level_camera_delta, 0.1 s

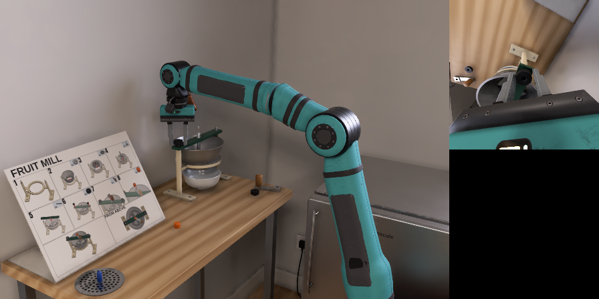R -150 487 1564, 0 100 0, -100 0 -4, 36. Camera 689, 0 31 95, 100 -1 0

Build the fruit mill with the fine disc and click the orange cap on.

R500500499500477500486
